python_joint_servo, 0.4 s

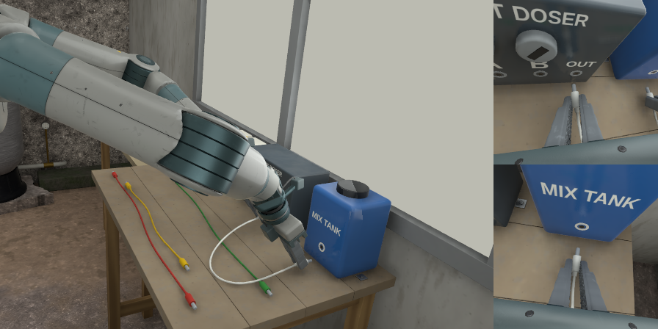R joints 71 48 -102 89 -136 46 -115, 732 -348 31, 52 -1 -85, 0 -100 1, 13. L joints 75 1 -107 71 -135 49 -82, 739 -146 61, 52 -26 -81, 0 -95 31, 13. Torso joints 826. Base. Camera 144 -1018 591, 49 80 -34, 87 -49 9
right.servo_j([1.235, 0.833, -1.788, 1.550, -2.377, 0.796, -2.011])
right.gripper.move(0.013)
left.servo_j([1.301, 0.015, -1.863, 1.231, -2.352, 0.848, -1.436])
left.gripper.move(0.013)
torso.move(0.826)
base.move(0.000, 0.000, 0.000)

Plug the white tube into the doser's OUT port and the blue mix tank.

right.servo_j([1.211, 0.827, -1.784, 1.528, -2.389, 0.767, -2.004])
right.gripper.move(0.025)
left.gripper.move(0.000)
